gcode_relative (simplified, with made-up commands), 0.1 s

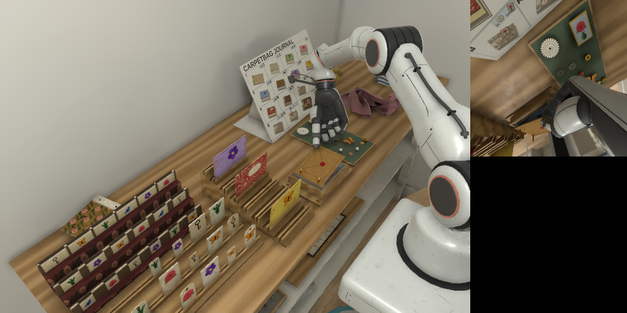R 509 -267 877, -40 86 -33, -19 -43 -88, 0, tips 20 54 176, 24 77 179, 9 64 89, -14 61 79, -31 59 72. Base. Camera 62 594 1634, 53 -55 -65, -74 -67 -3

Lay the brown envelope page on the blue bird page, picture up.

G91 G1 X0.0 Y0.0 Z0.0 A0.0 B0.0 C0.0 S7.5
M100 (thumb) 0.2 -1.8 0.0
M100 (index) -0.1 1.3 -0.5
M100 (middle) 0.0 -0.1 2.8
M100 (ring) 0.0 -1.2 3.7
M100 (little) -0.1 -0.1 2.2
